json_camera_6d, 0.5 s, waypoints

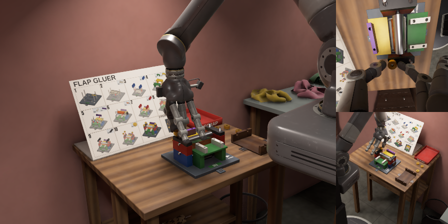R 30 56 1165, 4 95 32, 41 27 -87, 29, tips 0 -27 175, 30 122 159, 0 25 178, -30 125 157. Base. Camera 547, -4 -95 -32
{"arm": {"position": [0.030, 0.056, 1.165], "rotation": [0.910, -0.170, 0.378, 0.412, 0.272, -0.869], "gripper": 0.029, "thumb": [0.000, -0.027, 0.175], "index": [0.030, 0.122, 0.159], "middle": [0.000, 0.025, 0.178], "ring": [-0.030, 0.125, 0.157]}, "base": [0.000, 0.000, 0.000]}

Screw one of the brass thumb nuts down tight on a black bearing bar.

{"arm": {"position": [0.031, 0.056, 1.165], "rotation": [0.998, -0.056, 0.024, 0.041, 0.315, -0.948], "gripper": 0.019, "thumb": [0.000, -0.022, 0.176], "index": [0.030, 0.125, 0.157], "middle": [0.000, 0.020, 0.177], "ring": [-0.030, 0.125, 0.157]}, "base": [0.000, 0.000, -0.001]}
